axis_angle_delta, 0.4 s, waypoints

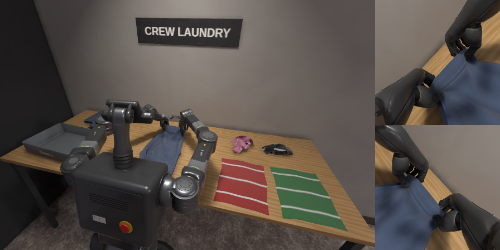R 740 -18 45, -1 7 -100, 94 35 1, 0, tips 18 48 121, 24 61 126, 3 57 125, -13 53 122, -28 54 109. L 740 115 41, -1 -6 -100, -94 34 -1, 1, tips 19 -45 121, 23 -63 126, 4 -59 125, -13 -54 121, -27 -56 109. Base. Camera -313 -320 733, 84 20 -50, 25 -97 2

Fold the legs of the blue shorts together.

right position: 0.6 0.0 -0.8; rotation: -0.99 0.13 -0.10 0.3; thumb: 0.1 2.3 -1.3; index: -0.4 -2.2 -0.9; middle: 0.1 -0.7 -0.4; ring: 0.0 -0.1 0.0; little: 0.0 0.0 0.0
left position: 0.6 0.0 -0.8; rotation: 0.71 0.33 0.62 0.2; gripper: 0.0; thumb: 0.1 -2.5 -1.4; index: -0.3 2.2 -0.8; middle: 0.0 0.7 -0.3; ring: 0.0 -0.1 0.0
base: 0.0 0.0 0.0
